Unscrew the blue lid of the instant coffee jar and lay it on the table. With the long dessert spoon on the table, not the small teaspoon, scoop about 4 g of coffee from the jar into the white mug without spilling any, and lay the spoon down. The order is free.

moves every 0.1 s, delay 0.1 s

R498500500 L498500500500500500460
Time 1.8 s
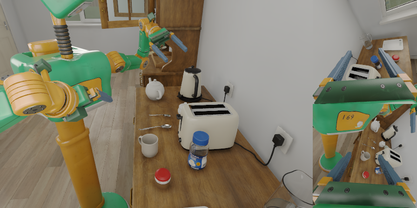C529 R459566363512557581588457518080e407557317 L520546425551538423415534461080e481569488

L498505502502501499460
L497512504505503498462
L496525508511507497500
L495539512517511496500
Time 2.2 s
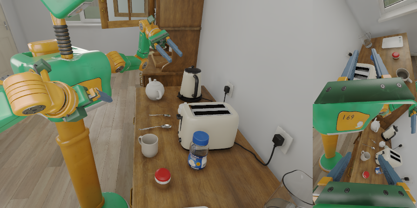C529 R459566363512557581588457518080e406557317 L520550426549541423414538466030e480571488

L493548515520514495500
L492552517522515495500
L491552517522517496500
L489553517522518496500e483508501
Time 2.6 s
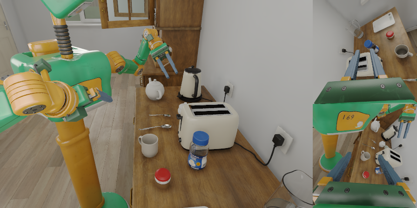C529 R459566363512557581588457518080e406557317 L518571432537560429414551498029e475578488

L488553518521520496500e479503504
L487551519521521497500e482502504
L486551519520522497500e487503501
R499500500 L485551518519523498500
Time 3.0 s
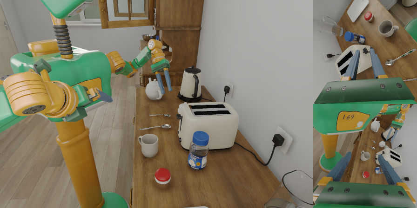C529 R459566363512557581588457518080e406557317 L513595440521578440423551540029e466582488

L483550518518524499500
L482549519517526500500
L481548519515527501500
L480548519514527502500
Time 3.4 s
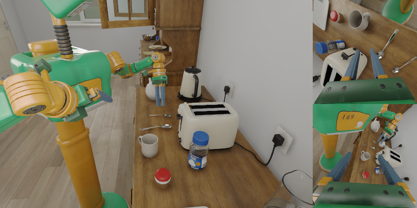C529 R459566363512557581588457518080e407557317 L507617447502590457447538576029e461584488

L480546519514526503500
L480543518512526504500e502500500
L483534514509522503500
L488523510507515502500
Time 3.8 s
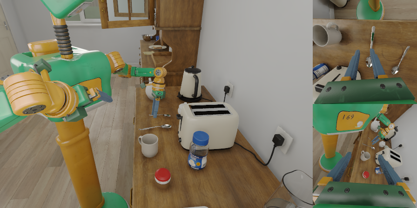C529 R459566363512557581588457518080e407557317 L499638455485596476480521596029e460583488

L493511506504508501500
L497503502
hold
hold
L500500500500500500500
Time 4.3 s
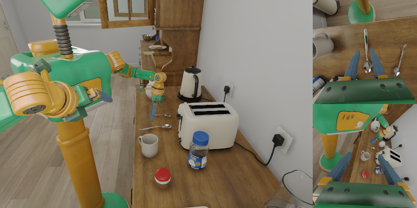C529 R459566363512557581588457518080e407557317 L496642457481597482491516598029e461583488

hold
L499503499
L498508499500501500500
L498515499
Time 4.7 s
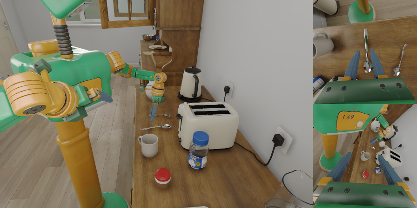C529 R459566363512557581588457518080e407557317 L496643457481597483491516598029e461583488

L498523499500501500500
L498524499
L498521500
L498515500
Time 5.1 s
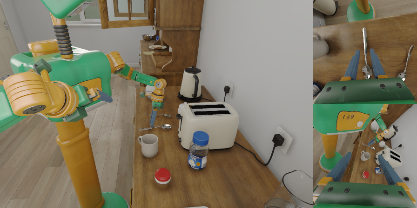C529 R459566363512557581588457518080e407557317 L496652456480596482492516598029e462585487

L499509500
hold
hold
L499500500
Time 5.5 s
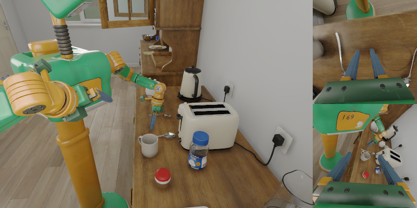C529 R459566363512557581588457518080e407557317 L496657456480596482492516598029e462587486

hold
L499499499
L500494496
L502488490
L503483481500498500500e508503497
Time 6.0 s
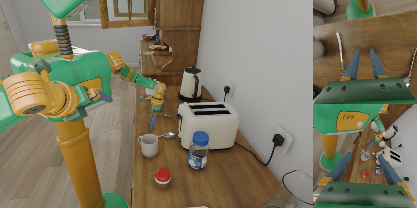C529 R459566363512557581588457518080e407557317 L496656455481597482492516598029e462587486

L505481472500497500500
L506486466499497501500
L506491465499497501500
L505495473499497500500
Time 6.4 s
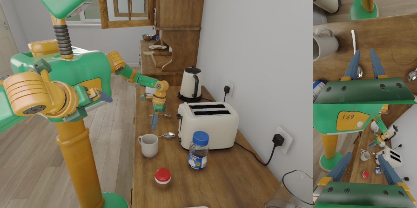C529 R459566363512557581588457518080e407557317 L498649444481597483489515598029e468588484

L503498483498498500500
L500499491
hold
L499500500
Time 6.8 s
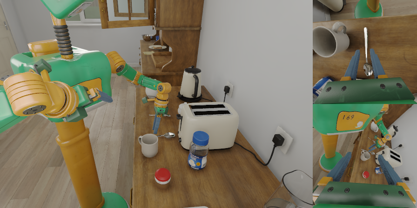C529 R459566363512557581588457518080e406557317 L500647435481596481486516598029e473590481

hold
L499501500500500500494
L499504500
L499509501
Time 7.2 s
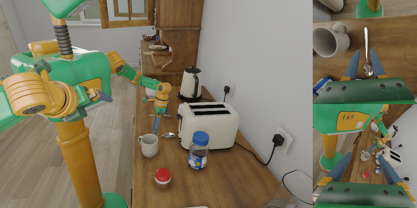C529 R459566363512557581588457518080e406557317 L500647435481596481486517598028e473590481

L499515501
L500518501500501500500
L500516501
L499512501e497506496
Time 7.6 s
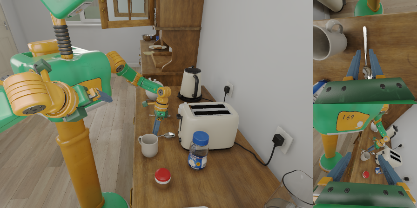C529 R459566363512557581588457518080e406557317 L500654435480596481486517598023e473591480

L499508501
L499504501
L499502500
hold
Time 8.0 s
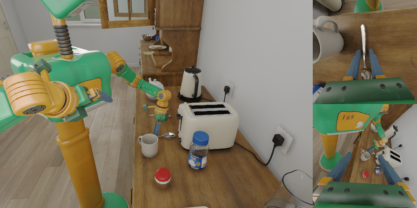C529 R459566363512557581588457518080e406557317 L500657436480596481487517598023e472593479

hold
hold
L499500500502500500500
L499501499505500501500
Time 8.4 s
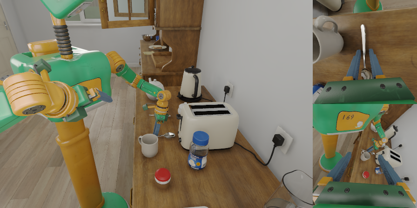C529 R459566363512557581588457518080e407557317 L500658436480596482487516598023e472593479

L499501499509500501500
L499500499511500501500
L500499500509500501500
L500499500506499501500
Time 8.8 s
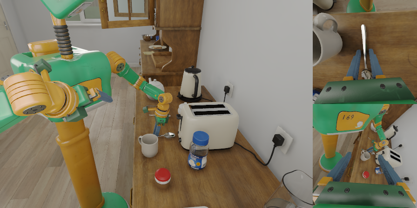C529 R459566363512557581588457518080e407557317 L500658435479598495487502599023e477594476

L499500500503499501500
L498500500501500500500
hold
hold
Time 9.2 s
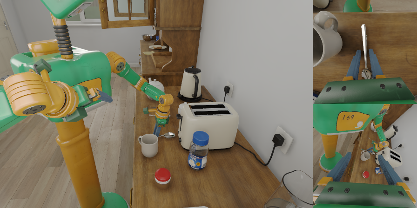C529 R459566363512557581588457518080e406557317 L500658435478598500486497599023e479595473

hold
hold
L500500501500500500476
hold
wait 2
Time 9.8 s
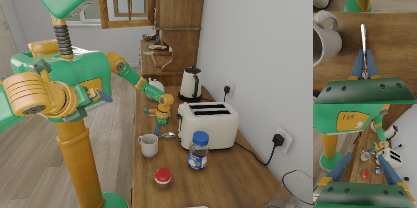C529 R459566363512557581588457518080e406557317 L500658435478598500486497599010e479595474

hold
hold
L499496500
L499490500
L498481499499500500500
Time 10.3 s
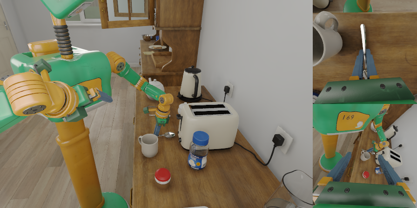C529 R459566363512557581588457518080e406557317 L500657435478598500486497599007e479594474

L498471499497501500500e507483512
L495465498494502499500e507474519
L489464495489504499500e496478519
L485466489487505500500e492487513
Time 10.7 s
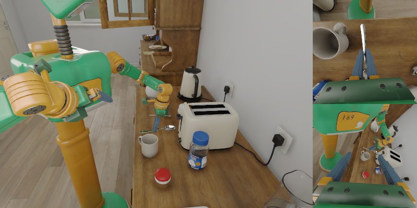C529 R459566363512557581588457518080e406557317 L499644435480598493489504599007e481587479

L484467481490506500500e503486507
L486471471494505500500
L490478462497503501500e532491485
L495486459e535497476
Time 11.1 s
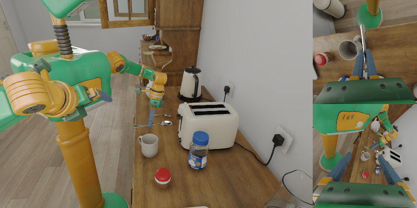C529 R459566363512557581588457518080e407557317 L493630426479597484496516599007e483581482

L499492460498499501500
L500496460498498501500
L502498456499497500500e520516459
L504500451499497499500e521508454
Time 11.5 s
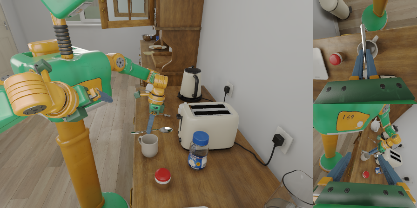C529 R459566363512557581588457518080e406557317 L492627408478596484495516599007e495584469

L506503449499497499500e517503454
L507505448498496499500e510504454
L508506449498495499500
L509507451499495499500
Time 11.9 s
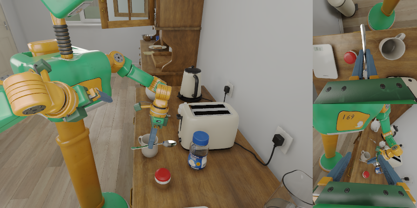C529 R459566363512557581588457518080e406556317 L495629386479596483491515598007e502587448

L509508451499495499500
L509509451498495499500
L510510453498495498500
L509509458498495498500
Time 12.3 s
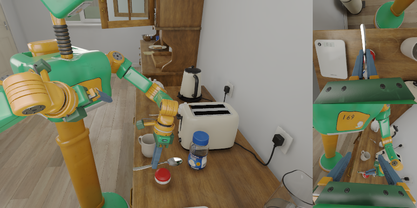C529 R459566363512557581588457518080e406556317 L499632364479596482484515597007e501586427

L507506468
L505504480499498498500
L502501491
hold
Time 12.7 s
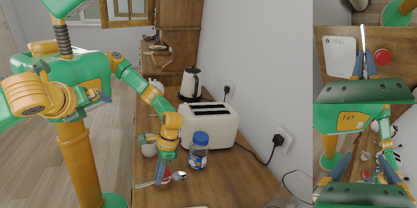C529 R459566363512557581588457518080e406556317 L501635351481596480480516597007e497582413

hold
L500500502
hold
hold
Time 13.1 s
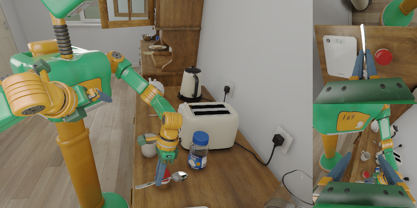C529 R459566363512557581588457518080e406557317 L501635351482596480479517596007e497582413

hold
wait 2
L499505500
L500512498
L500521497
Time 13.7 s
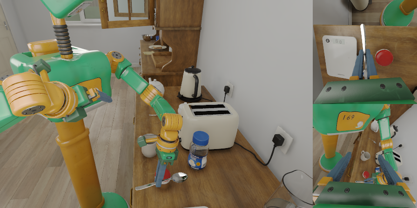C529 R459566363512557581588457518080e406557317 L502637350482596480479516596007e497582412

L500529496
L500532498
L499532500
L499526502500500499500
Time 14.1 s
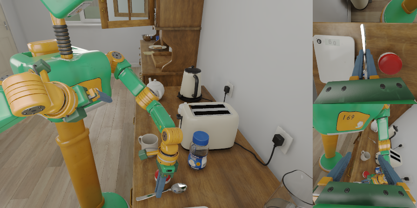C529 R459566363512557581588457518080e406556317 L502650348481596480479516596007e492583408

L499518503
L498510504
L498504504
hold
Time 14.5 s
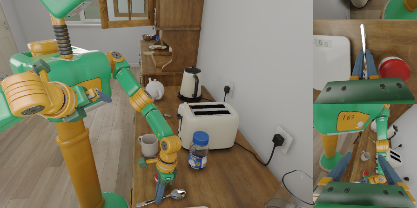C529 R459566363512557581588457518080e406556317 L502657348482596479479517596007e487581402

hold
hold
L499502503500500500513
hold
L498503506
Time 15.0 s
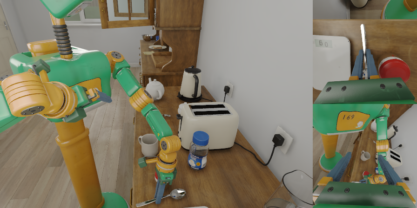C529 R459566363512557581588457518080e406557317 L502656347482596479479518596017e487581402

hold
hold
hold
L499499505
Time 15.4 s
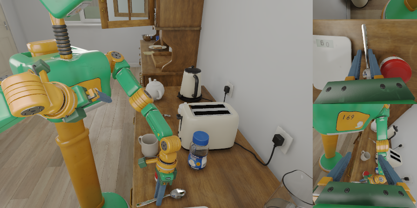C529 R459566363512557581588457518080e406556317 L502656347482596479479517596019e487581402

L499493504
L500481502
L500469501498500500500
L500466501494499499500
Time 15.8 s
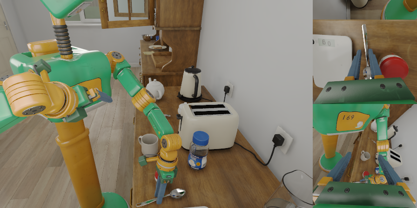C529 R459566363512557581588457518080e406557317 L502653348482596479479517596020e490583405

L501472502489497497500e515514532
L504480502483496497500e509519538
L506486502478495496500
L506488502475493497500
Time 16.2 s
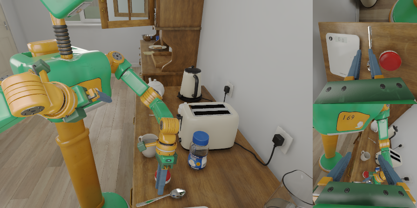C529 R459566363512557581588457518080e406557317 L503641348487592464477533592020e497589420

L506489503474491500500
L506489504474490503500
L505488506474488506500
L505488508474486510500
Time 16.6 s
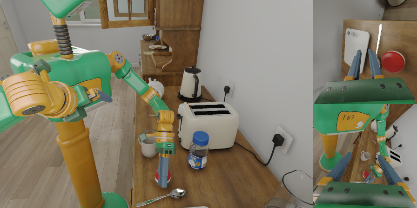C529 R459566363512557581588457518080e406557317 L506636349493575434468561572020e495596441

L507488509474484514500
L508489512475481519500e476511523
L510490515476479524500e470514518
L511491518477475528500
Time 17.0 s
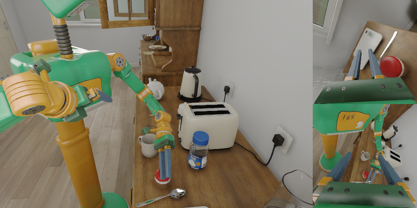C529 R459566363512557581588457518080e406557317 L509630353502538408437572529020e486601455

L513493521479471532500
L513496523483470532500
L513496523486469529500
L513497522488468525500e508489517
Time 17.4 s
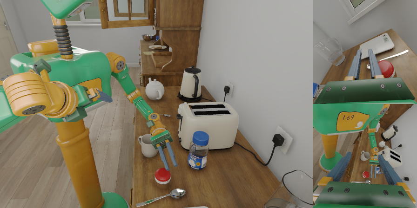C529 R459566363512557581588457518080e406557317 L516627362529516406409535478020e471606461

L513500523491468521500e501496507
L512504524495469517500e490505497
L510504523497469513500e481511489
L508504522498469509500
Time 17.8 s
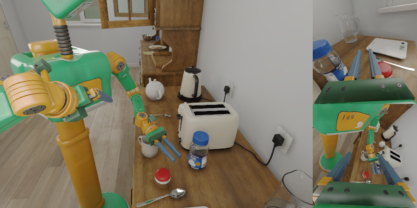C529 R459566363512557581588457518080e407557317 L522628372563521426424499435020e471603466

L507503522499471506500
L507502522501471503500
L506503522503471500500
L506503521504473498500
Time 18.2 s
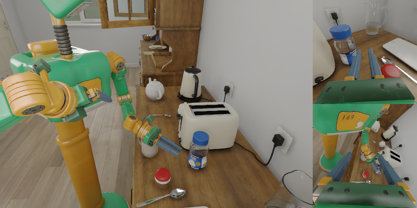C529 R459566363512557581588457518080e407557317 L526630382587530460461491408020e460609456

L505502521505475496500
L503500518505479496500
L501500512503485497500
L501500508502491498500
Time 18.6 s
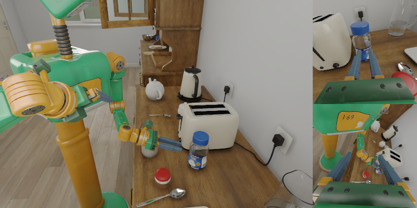C529 R459566363512557581588457518080e406557317 L529631391596528497497499400020e454612441

hold
hold
hold
L499500501499500500540
